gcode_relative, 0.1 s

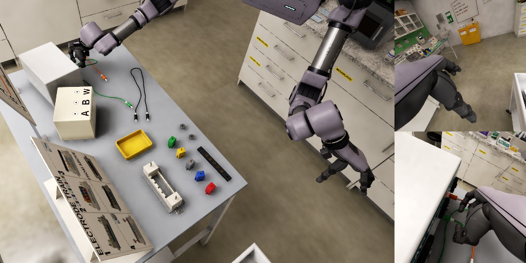R 374 -695 62, 26 2 -96, -38 -92 -13, 14, tips 15 26 109, 23 66 110, 5 43 72, -11 40 64, -27 37 57. L 513 424 324, 21 20 -96, 22 -96 -15, 96, tips 15 12 123, 26 -105 124, 5 -106 125, -16 -106 122, -40 -102 103. Base. Camera 1057 148 1012, -56 -18 -81, -47 87 13

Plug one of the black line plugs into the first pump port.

T1 G91 G1 X-2.4 Y6.6 Z10.1 A0.0 B0.0 C0.0 S13.6
